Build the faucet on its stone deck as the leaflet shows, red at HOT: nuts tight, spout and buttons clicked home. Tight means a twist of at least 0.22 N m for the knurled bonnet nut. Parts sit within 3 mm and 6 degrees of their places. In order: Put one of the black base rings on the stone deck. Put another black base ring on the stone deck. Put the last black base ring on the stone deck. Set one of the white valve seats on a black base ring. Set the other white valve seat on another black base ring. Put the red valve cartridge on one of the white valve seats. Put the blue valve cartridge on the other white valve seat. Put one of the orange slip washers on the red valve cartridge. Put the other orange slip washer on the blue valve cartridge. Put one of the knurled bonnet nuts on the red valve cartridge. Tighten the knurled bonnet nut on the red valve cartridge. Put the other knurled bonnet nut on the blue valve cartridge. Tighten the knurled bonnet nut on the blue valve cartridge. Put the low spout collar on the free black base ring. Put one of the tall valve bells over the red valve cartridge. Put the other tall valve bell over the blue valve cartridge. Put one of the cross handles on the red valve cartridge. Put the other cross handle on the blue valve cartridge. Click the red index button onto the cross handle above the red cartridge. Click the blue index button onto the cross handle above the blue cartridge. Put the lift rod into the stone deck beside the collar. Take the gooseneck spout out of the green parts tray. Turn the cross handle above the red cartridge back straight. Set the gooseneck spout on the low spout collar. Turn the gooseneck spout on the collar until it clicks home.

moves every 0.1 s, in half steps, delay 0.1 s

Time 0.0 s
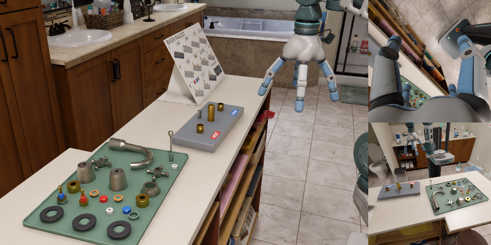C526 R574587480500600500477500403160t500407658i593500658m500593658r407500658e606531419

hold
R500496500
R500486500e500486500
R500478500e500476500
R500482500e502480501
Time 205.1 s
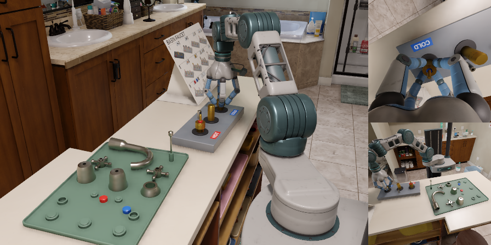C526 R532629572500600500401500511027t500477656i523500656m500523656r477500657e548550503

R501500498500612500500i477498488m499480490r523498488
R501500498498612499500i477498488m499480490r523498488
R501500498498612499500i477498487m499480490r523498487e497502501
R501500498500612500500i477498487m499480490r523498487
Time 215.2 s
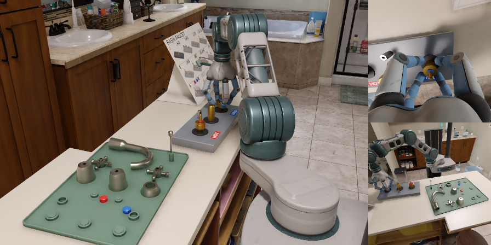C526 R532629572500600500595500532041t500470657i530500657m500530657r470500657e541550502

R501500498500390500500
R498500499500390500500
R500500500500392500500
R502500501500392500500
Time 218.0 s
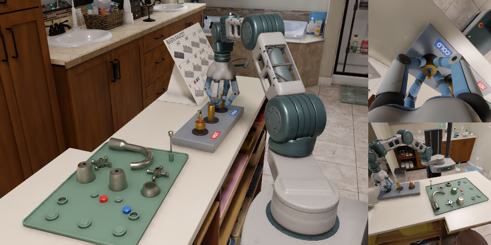C526 R532630572500600500453500412031t500475658i526500657m500525658r476500658e552551504

R500500500500590500500t500514494i484500492m500483491r517500491
R502498501500606500500t500518492i477500488m500477487r523500487
R501498498500610500500t500516493
R501498498498610499500
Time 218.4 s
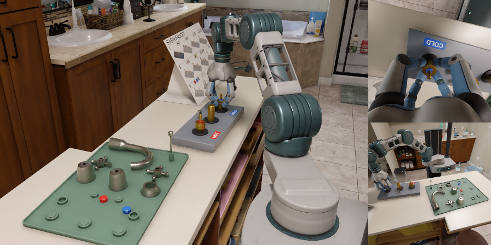C526 R532630572500600500413500451027t500476657i524500656m500522656r478500657e550550504

R501496498498610499500
R499496497500610500500
R499496497500610500500
R499496497498610499500e496500500
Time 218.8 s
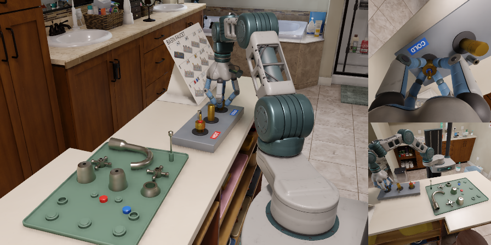C526 R532630572500600500405500531026t500476657i523500656m500522656r478500657e548550503

R499496497498610499500
R499496497500608500500
R497496496500608500500
R497496496500610500500
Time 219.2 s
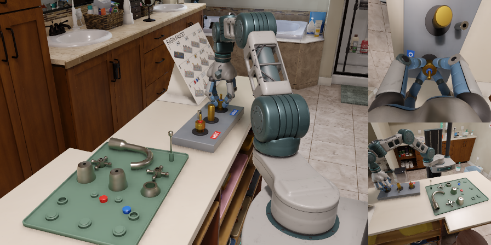C526 R532630572500600500457500590026t500476657i523500656m500522656r478500657e546550503

R497496496500610500500
R497496496500610500500
R497496496500608500500
R496496498500608500500
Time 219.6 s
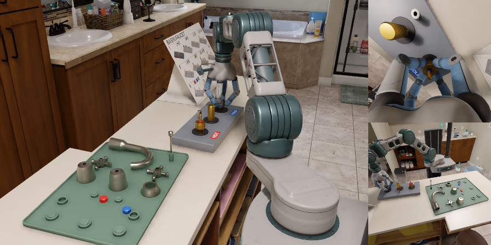C526 R533630572499600500537500593026t500476656i523500656m500522656r478500657e544550502

R496496498500610500500
R496496498500610500500
R496496498500608500500
R496496500500608500500
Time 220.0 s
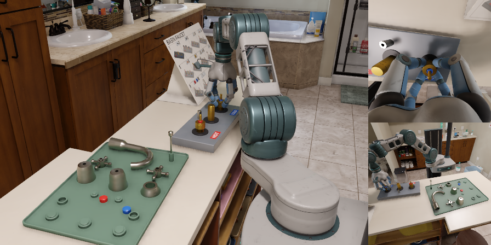C526 R533630572500600500593500537026t500476657i523500656m500522656r478500657e542550502

R496496500500610500500
R496496500500610500500
R496496500501602498500i479501489m500479489r522501489
R496496500501564498500i479501489r521501489
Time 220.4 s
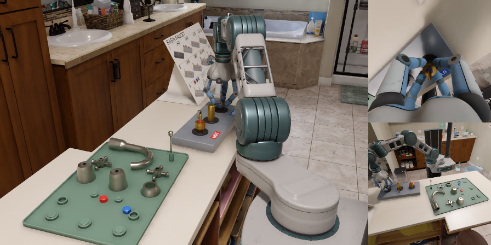C526 R533630572500600500591500458026t500476657i523500656m500522656r478500657e540552501

Ri479501489r521501489
R497496501i479501489r521501489
Ri479501489r521501489
Rt500511495i484501492m500484492r516501492
Rt500504499i494500498m500494498r506500498
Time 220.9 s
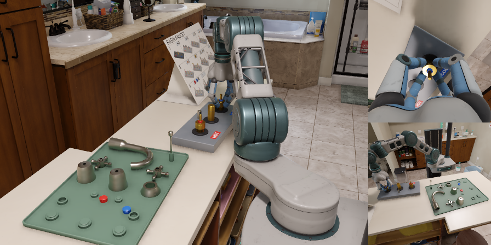C526 R533630572500600500575500434027t500476657i524500656m500522656r478500657e538552501

R497496501500496500500t500499500i501500500m500501500r499500500
R497498501500494500500t500497500i503500500m500503500r497500500
R499498502500492500500t500496499i503500499m500503499r496500499
R499500502500488500500m500502499
R500500500500478500500t500499500r498500500
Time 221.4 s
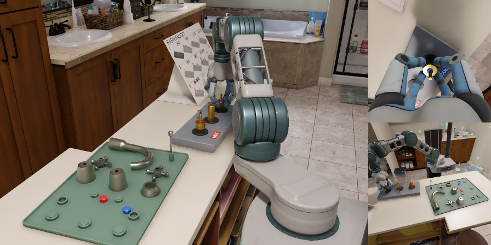C526 R532630572500600500578500437033t500473657i527500657m500526657r475500657e538552501

R500500500499444502500
R500500500499410502500
R502500501502394501500
R500500500502390501500
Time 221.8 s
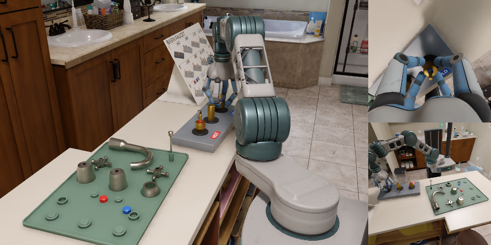C526 R532630572500600500596500472036t500472657i528500656m500527657r473500657e539552502

R501498498500390500500
R500500500500390500500
R500500500500390500500t500499500i500500501m500501500r499500500e518496505
R501500498500390500500i501500501m500502500r498500500
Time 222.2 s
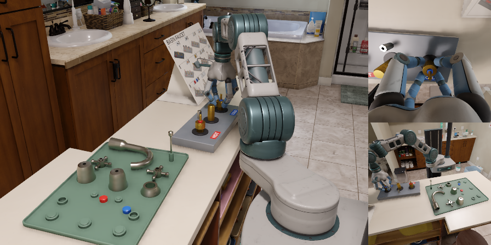C526 R532630572500600500586500550035t500472657i528500656m500527656r473500657e541550502

R503500499499392502500
R500498500499392502500t500499501i501500501m500502501
R497500501500390500500i501500501
R500500500500390500500t500499501r499500501
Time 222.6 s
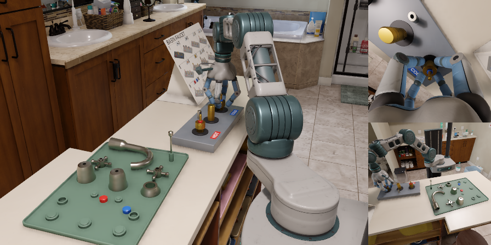C526 R532630572499600500523500597038t500471657i528500657m500529657r471500657e545550502

R500500500500390500500i501500500
R500498500500390500500
R500500500500390500500
R500500500500390500500
